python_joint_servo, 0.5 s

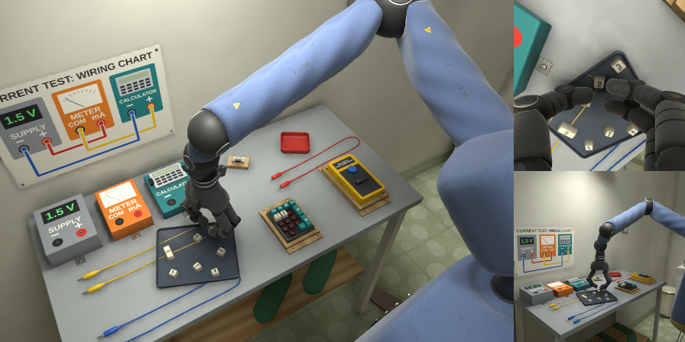R joints 120 -6 -109 104 -62 24 -16, 575 263 36, 0 0 -100, -80 -60 0, 14, tips 0 -19 159, 15 18 160, -15 17 160. Torso joints 462. Camera -62 420 954, 62 -28 -74, -40 -92 1
arm.servo_j([2.100, -0.101, -1.896, 1.812, -1.074, 0.415, -0.282])
arm.gripper.move(0.014)
arm.move_thumb(0.000, -0.019, 0.159)
arm.move_index(0.015, 0.018, 0.160)
arm.move_middle(-0.015, 0.017, 0.160)
torso.move(0.462)

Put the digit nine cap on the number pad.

arm.servo_j([2.084, -0.106, -1.895, 1.806, -1.081, 0.402, -0.217])
